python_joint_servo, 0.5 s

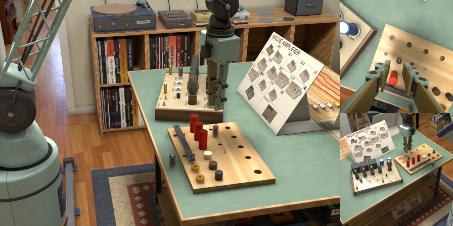R joints -3 24 113 2 43 -11, 689 46 158, 0 2 -100, 23 -97 -2, 34. Torso joints 32. Camera 233 -1270 809, 19 87 -45, 98 -22 0
arm.servo_j([-0.061, 0.426, 1.974, 0.029, 0.742, -0.193])
arm.gripper.move(0.034)
torso.move(0.032)

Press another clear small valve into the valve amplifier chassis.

arm.servo_j([-0.058, 0.474, 2.006, 0.002, 0.665, -0.176])
